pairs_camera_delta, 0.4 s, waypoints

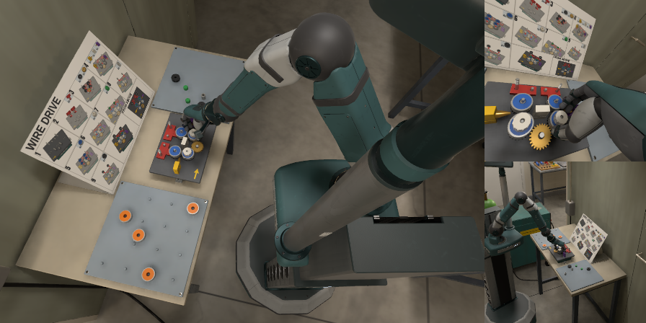R -159 -97 982, -17 55 82, -65 -69 33, 37, tips 15 22 124, 24 72 125, 7 75 125. Base. Camera 1827, 5 -39 -92

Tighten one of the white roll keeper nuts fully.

position x=+0 y=+0 z=+0 rotation rx=+0.0 ry=-0.1 rz=-0.1 grip=-3 thumb thumb_x=+0 thumb_y=+0 thumb_z=+0 index index_x=+0 index_y=-1 index_z=+0 middle middle_x=+0 middle_y=-5 middle_z=+0 | base forward=+0 left=+0 turn_left=+0.0
